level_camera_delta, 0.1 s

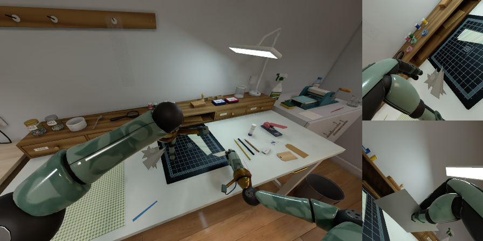R 223 473 392, 2 58 82, -8 -81 58, 0, tips 12 35 106, 14 46 106, 6 37 57. L -42 295 278, 0 100 0, 31 0 -95, 81, tips 13 10 103, 18 -89 104, 3 -89 105. Camera 1330, 0 57 82, 100 0 0

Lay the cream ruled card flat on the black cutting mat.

R450499508500498500501t500509497i501491497m500500500 L500500500
